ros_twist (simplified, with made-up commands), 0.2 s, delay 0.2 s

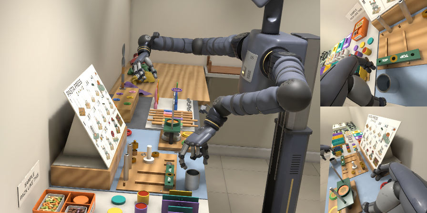R 503 -244 1057, -42 53 -73, 78 62 0, 62, tips 14 8 124, 24 85 125, 6 85 125, -10 40 66, -22 39 60. L 394 325 894, -5 13 -99, -94 -33 0, 71, tips 15 -3 125, 24 -90 125, 6 -90 125, -10 -41 66, -21 -39 60. Base. Camera 717 1595 1521, -14 -94 -31, -99 13 6

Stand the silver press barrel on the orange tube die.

right_twist: {linear: {x: -0.002, y: 0.002, z: 0.004}, angular: {x: 0.00, y: 0.00, z: 0.00}}
right_gripper: {position: 0.062}
right_thumb: {thumb_x: 0.000, thumb_y: 0.000, thumb_z: 0.000}
right_index: {index_x: 0.000, index_y: 0.000, index_z: 0.000}
right_middle: {middle_x: 0.000, middle_y: 0.000, middle_z: 0.000}
right_ring: {ring_x: 0.000, ring_y: 0.000, ring_z: 0.000}
right_little: {little_x: 0.000, little_y: 0.000, little_z: 0.000}
left_twist: {linear: {x: 0.006, y: 0.000, z: -0.070}, angular: {x: 0.01, y: -0.02, z: 0.00}}
left_gripper: {position: 0.063}
left_thumb: {thumb_x: 0.000, thumb_y: -0.011, thumb_z: 0.000}
left_index: {index_x: 0.000, index_y: 0.008, index_z: 0.000}
left_middle: {middle_x: 0.000, middle_y: 0.008, middle_z: -0.002}
left_ring: {ring_x: 0.000, ring_y: 0.000, ring_z: 0.000}
left_little: {little_x: -0.002, little_y: 0.000, little_z: -0.005}
cmd_vel: {linear: {x: 0.000, y: 0.000}, angular: {z: 0.00}}
